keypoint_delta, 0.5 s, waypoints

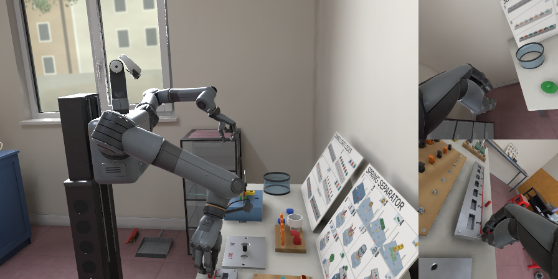R -23 544 829, 0 100 0, -53 0 -85, 2, tips 17 40 123, 24 58 125, 6 58 125, -13 40 60. L 76 360 1622, 0 100 1, -98 0 -22, 21, tips 17 -28 123, 25 -66 125, 6 -66 125, -13 -40 67. Base. Camera 573, -1 22 98, 100 5 0

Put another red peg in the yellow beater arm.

R513425534498499498505499504t501514495i499492497m500492496r500501498 L500500500495500499504500501t500500500i500499500m500499500r500500500 B500500500
